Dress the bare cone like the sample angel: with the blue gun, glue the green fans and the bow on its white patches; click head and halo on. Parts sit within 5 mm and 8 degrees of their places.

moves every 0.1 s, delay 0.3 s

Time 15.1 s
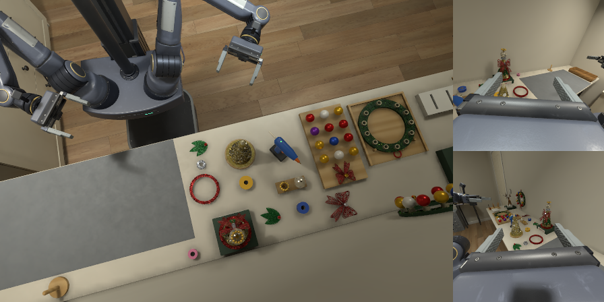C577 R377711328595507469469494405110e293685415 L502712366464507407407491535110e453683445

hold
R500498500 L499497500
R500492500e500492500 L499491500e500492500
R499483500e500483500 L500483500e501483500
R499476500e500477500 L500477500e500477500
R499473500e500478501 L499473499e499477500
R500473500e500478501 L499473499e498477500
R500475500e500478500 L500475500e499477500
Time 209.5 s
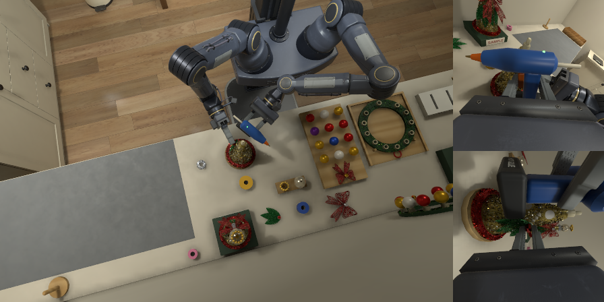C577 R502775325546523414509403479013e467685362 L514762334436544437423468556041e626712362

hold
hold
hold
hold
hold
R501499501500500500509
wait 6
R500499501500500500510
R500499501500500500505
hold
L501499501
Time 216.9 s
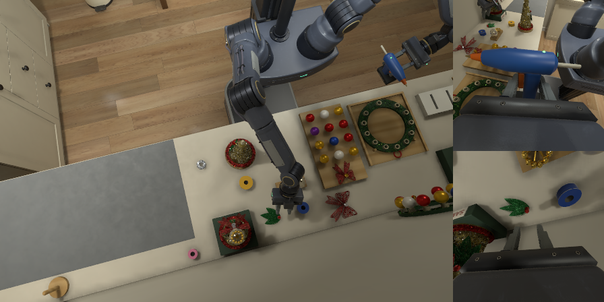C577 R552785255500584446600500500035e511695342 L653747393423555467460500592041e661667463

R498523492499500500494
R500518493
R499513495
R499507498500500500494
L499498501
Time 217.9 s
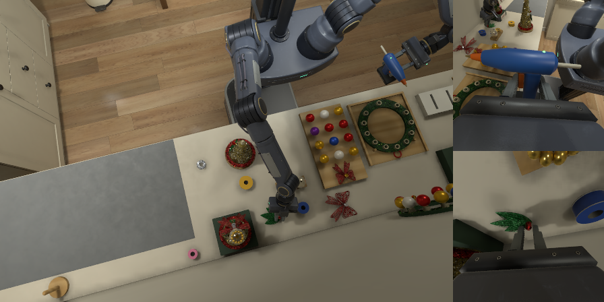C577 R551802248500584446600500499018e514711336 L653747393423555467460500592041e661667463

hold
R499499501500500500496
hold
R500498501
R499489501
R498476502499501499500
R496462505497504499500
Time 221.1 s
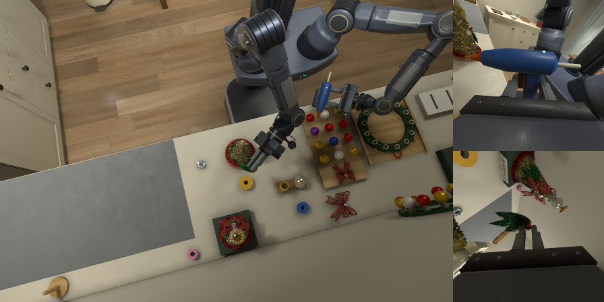C577 R515741294439530427542434438012e520660372 L586758371411528536528470591041e680705405

R472496529486513495500 L449514490502509501500e459528455
R473496529486513495500 L450514489502509501500e454525459
R473497529486513495500 L450514489503509501500e450523463
R473497529486513495500 L453514489502508501500e450524469
R475497528487512496500 L461512488501506500500
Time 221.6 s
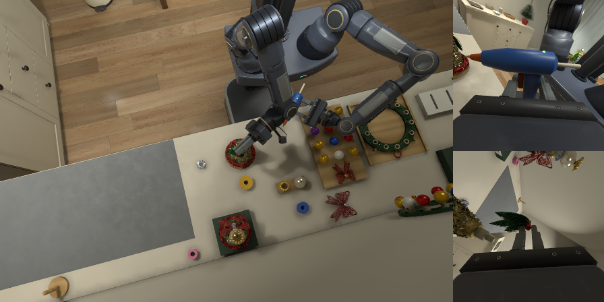C577 R502738308425519436522417449012e520659374 L559766365419523553545466583041e662718378

R477497526488511496500 L469511487501504500500
R483498519491508497500 L478509486
R490498513494505498500 L483508486
R496499507 L487506487500500500508
L490505490
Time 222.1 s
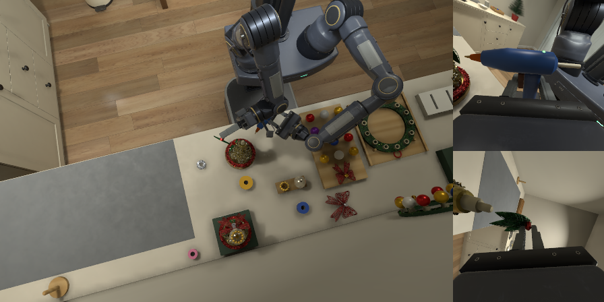C577 R489737323414512450506406468012e518658374 L537773359427520565556463574041e637729363

L494503494
hold
hold
hold
hold
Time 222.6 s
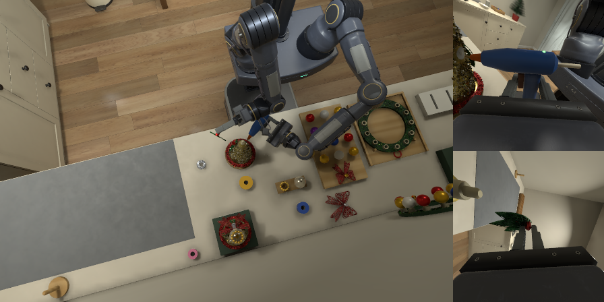C577 R486737326412511454503404472012e517658375 L530777352427520566556463574041e627733361

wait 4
R501499502 L502499501
R502499502
hold
hold
hold
L500498503500500501490
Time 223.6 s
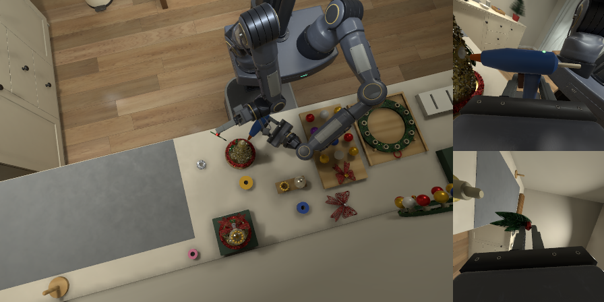C577 R486737326412511453503404472012e517658375 L531777352427520565556463574041e628733361

L500498504
L500498503500500500500
hold
L500499502500500500490
L500499501500500500490
L500499501500500500490
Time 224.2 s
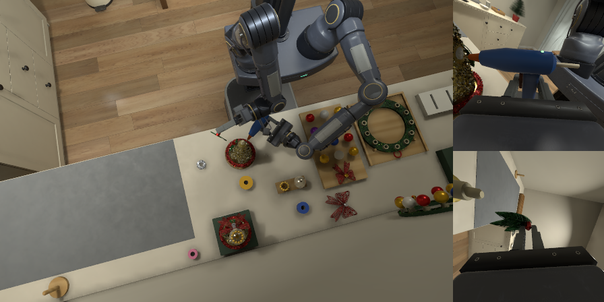C577 R486737326412511454503404472012e517658375 L530777353427520565556463574036e628733361

L500499501500500500490
L501499502500500500490
hold
hold
hold
L499496500
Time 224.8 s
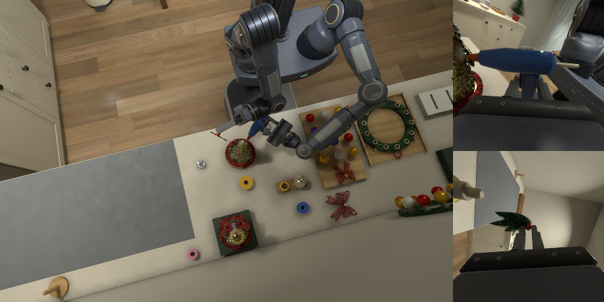C577 R486737326412511454503404472012e517658375 L530777353427520565556463574035e628733361

L498493500
L498492500
L499493501
hold
hold
hold
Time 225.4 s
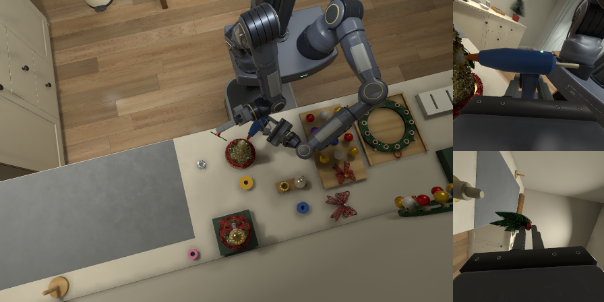C577 R486737326412511454503404472012e517658375 L530775353427520565556463574035e628732361

R500499501500500500508 L501499501500500501508
hold
L504497505
L507494510
L512491515500500500508e519495505
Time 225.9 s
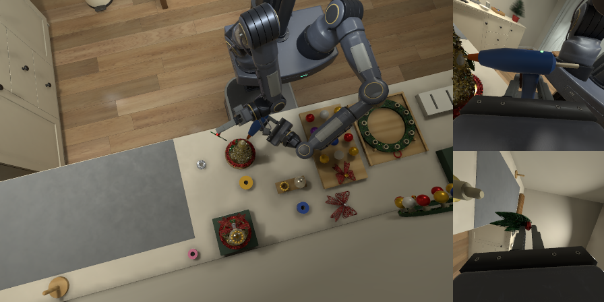C577 R486737326412511454503404472012e517658375 L530774353427520565556463574035e628731361

L518490516499500500500
L536490501497497500508
L556490480495493500500
L576491464494490500508e548487524
R504502504 L587490458493489500500e547488528
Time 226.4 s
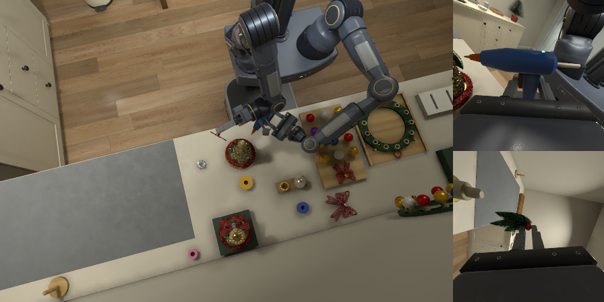C577 R486737326412511454503404472013e517658375 L536771358427520565556464575040e635729363

R519517515505501501500 L589490458492488500500e540492526
R538534527509501502500 L581490461492489500500e530495522
R552552528505502501500 L554494475495493500500
R558564522499503498500 L527496488498497500500
R550567509493504496500 L508498496
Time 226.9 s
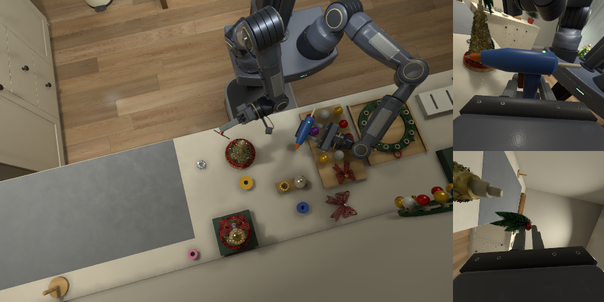C577 R492741330412512454504405468013e520659373 L576767339416527547540473588041e658722375

R538561496490503494500
R517540488493502495500
R501518487
R493505489
R493501492
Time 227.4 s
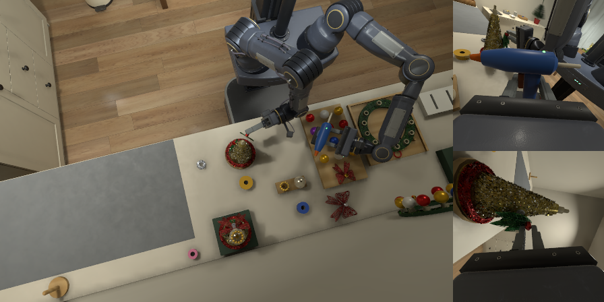C577 R516772334410513458498403475013e552685359 L588765333414529542536476590041e663721378

R496500496
hold
hold
hold
hold
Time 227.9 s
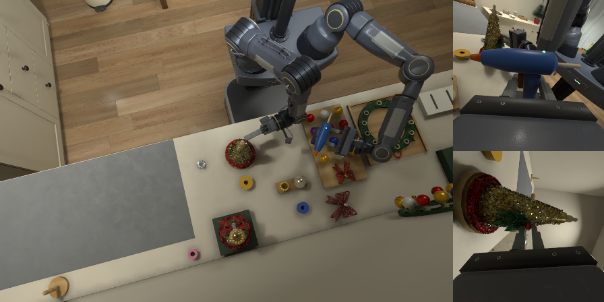C577 R514774330410514458497403475013e552689356 L587765333414529542536476590041e663721378

R498500500 L498499501
hold
hold
L499499500
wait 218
R499500501500500500509
hold
R499499502
R500499502501500499500
hold
R499500501500500500500
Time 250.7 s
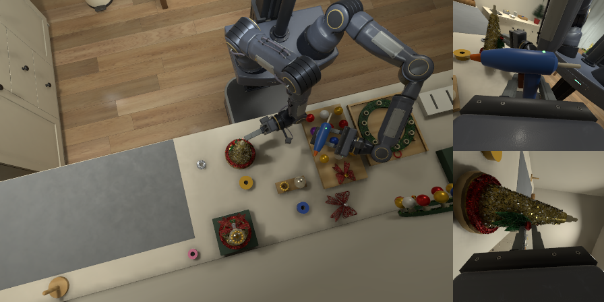C577 R514774330410513458497403475013e552690356 L587765333414529542536476590041e662721378

R499500501
hold
hold
hold
hold
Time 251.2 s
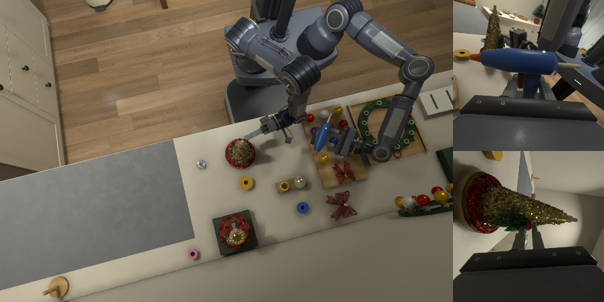C577 R514774330410514458497403475013e551689357 L587765333414529542536476590041e662721378

R499499501500500500509
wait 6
R499500501500500500510
R499500501500500500505
hold
hold
hold
hold
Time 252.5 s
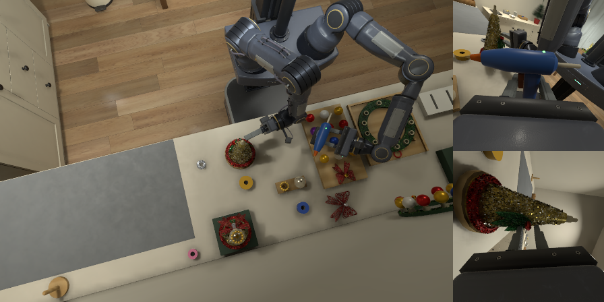C577 R514774330410514458497403475023e551689357 L587765333414529542536476590041e662721378

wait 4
R509498505500500500512 L506499508500498499500
R518496508499499499511 L515498516500497499500
R520495503498496494500 L526497524501495498500
R515494493496494490500 L531497530501494497500
R510495485495492486500 L535498533501493496500
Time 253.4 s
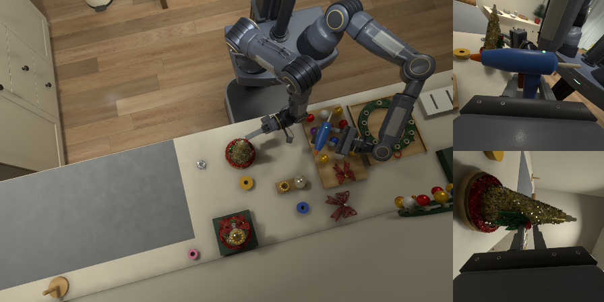C577 R517774331410514458497403474018e552689357 L589765335413529540534476591041e664721379

R508496482495491485500 L536498535500492496500e527481544
R506496481495491485500 L536497535499492496500e524481547
R506495481495490485500 L536497535498492496500e519478548
R506495481495490485500 L535497534497492496500e514476549
R506495481495491484500 L536497535497491495500e509474550
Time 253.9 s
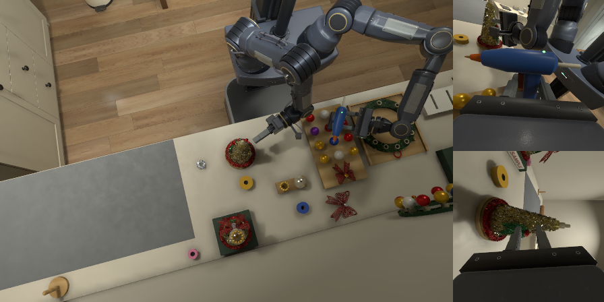C577 R524772325421528446479404480030e549681361 L606765351411534529521474594041e678711398

R506495480495491484500 L537497536496490495500e505474552
R507494481495490485500 L536496535495491495500e500474551
R507494481494490485500 L536496535494490494500e496475552
R507494481494491485500 L535496535493490494508
R506495483495491486500 L535497535493490494500
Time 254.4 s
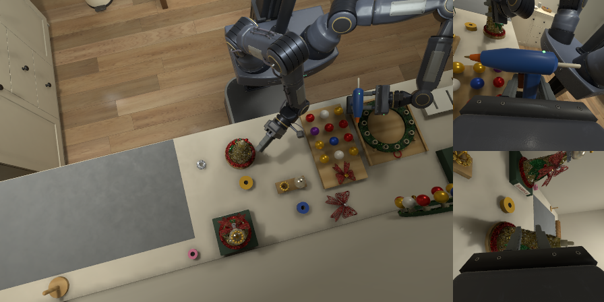C577 R528769315441542431457411483029e538672363 L626764369411543512503479598041e685698425

R505495485496492487500 L536496534492490493500
R503496489497494491500 L533496531492490493500
R502497493498496494500 L528497528493491495500
R501498497 L520498520496494497500
L513498513498497498500e493495513
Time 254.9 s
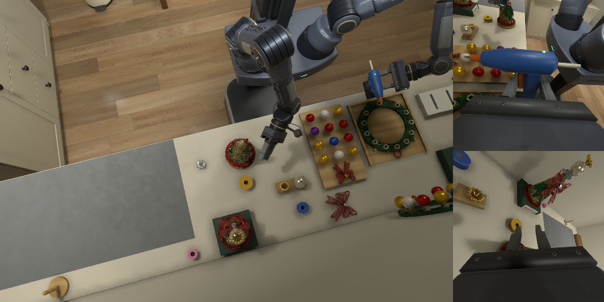C577 R531767306464547419439423483029e527667365 L645762386416553489482493598042e679684450

L505498506499499498500
hold
hold
hold
B500500501
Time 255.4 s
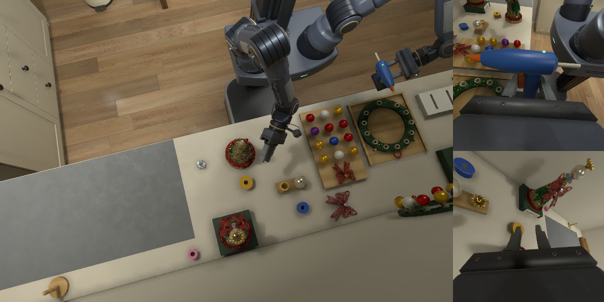C577 R532766304467547418437425482029e524666365 L653762394420557479475500597042e673678460

B500501507
B499504518
B498507532
B497509546
B496510557
B495512566
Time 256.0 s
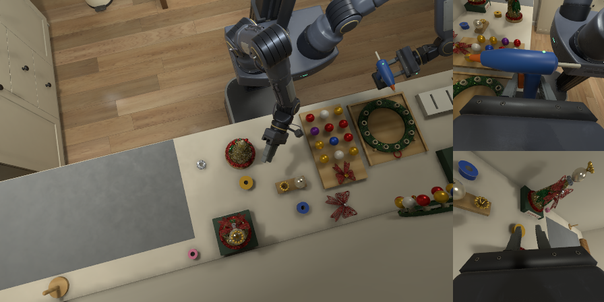C577 R535766304469547417437425481029e527666365 L655762396421557478473500596042e673678463

B495514573
B495515577
B495515578
R498500500 B495514578
B495513573
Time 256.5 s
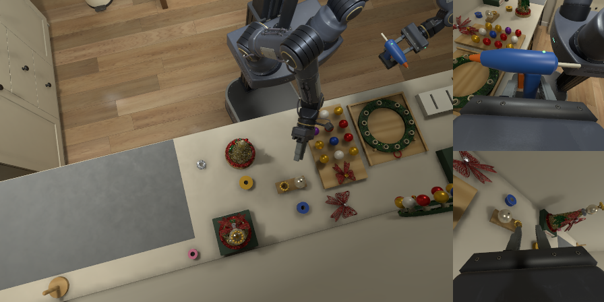C577 R571766307487547413443425468029e549666364 L668762422427557461453500588042e672678491

B495513568
B496512561
B497509550
B498507537
B499505524
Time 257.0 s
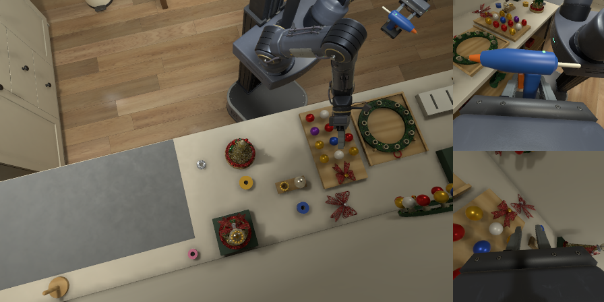C577 R613766320511547412453425454029e577666370 L676762457440557443431500572042e662678524

hold
hold
hold
hold
hold
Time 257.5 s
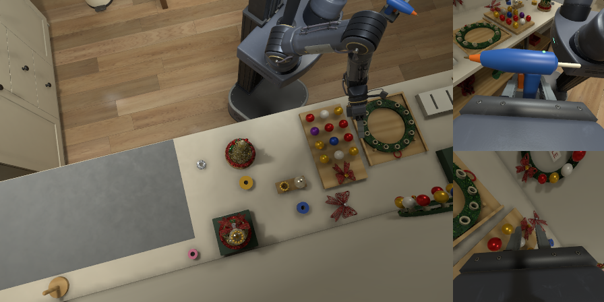C577 R631766330521547414459425449029e589666375 L677762474448557436423500563042e654678539

R497500491503498499500
R494500480506497498500
R491501467510495497500
R491502461513493497500
R491503457515492497500
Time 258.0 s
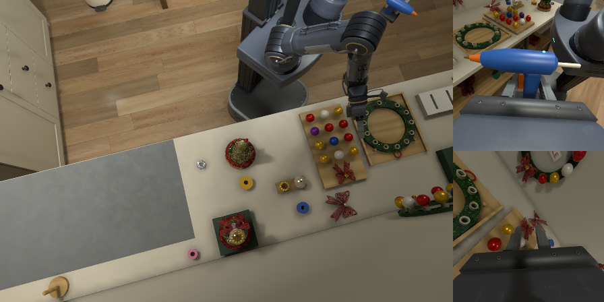C577 R631766329522548415459426447029e588666374 L677762473447557436423500564042e654678538

R490504457515492496500
R490506457516492496500
R491508460516492497500
R492509461516492497500
R492511462516492496500
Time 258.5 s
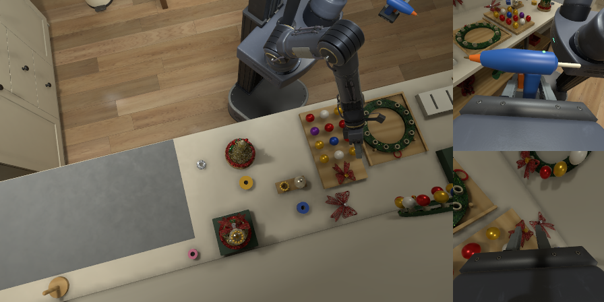C577 R627768309534564431463442428029e569663364 L677762473447557436423500564042e654678538

R492512466516492497500
R492513467516492497500
R494514469516492497500
R493516470517493497500
R494516475515494498500
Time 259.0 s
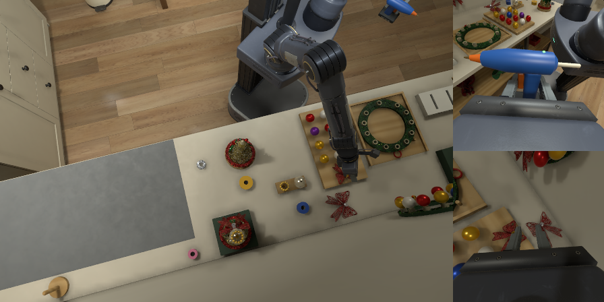C577 R622773288546578457472467410029e562669353 L677762473447557437423500564042e654678538

R495514478513494498500
R497510485509496498500
R498506491505497499500
R499501497
R499500499501500500500
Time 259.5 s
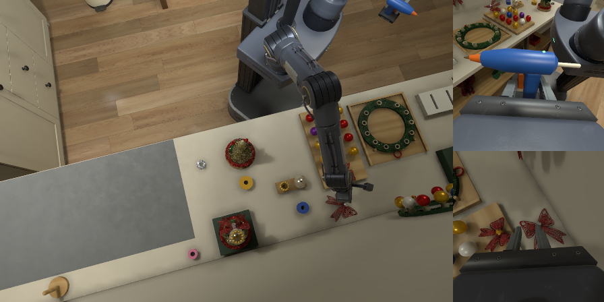C577 R620781273553584486483495402029e564686340 L677762473447557437423500564042e654678538

hold
hold
hold
hold
hold
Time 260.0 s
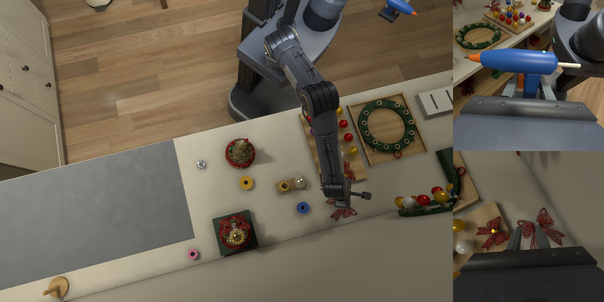C577 R619783271554584492485500401029e565691337 L677762473447557437423500564042e654678538

hold
R502508497
R505517494
R507525492
R507525491
R507524492
R506521493
